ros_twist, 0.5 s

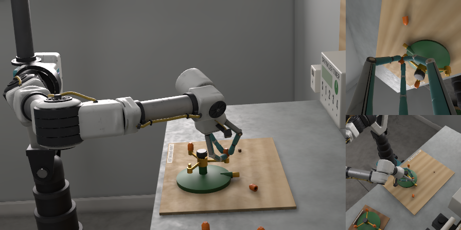R 575 -214 96, 27 46 -85, -96 9 -25, 11, tips 0 -14 198, 6 3 198, -12 7 199. Base. Camera 451 -1544 718, -1 94 -35, 100 -2 -8

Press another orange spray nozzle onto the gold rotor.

twist: {linear: {x: 0.000, y: 0.000, z: -0.016}, angular: {x: 0.00, y: 0.00, z: 0.00}}
gripper: {position: 0.018}
thumb: {thumb_x: 0.000, thumb_y: 0.004, thumb_z: -0.003}
index: {index_x: -0.001, index_y: -0.001, index_z: -0.001}
middle: {middle_x: 0.004, middle_y: -0.003, middle_z: -0.003}
cmd_vel: {linear: {x: 0.000, y: 0.000}, angular: {z: 0.000}}
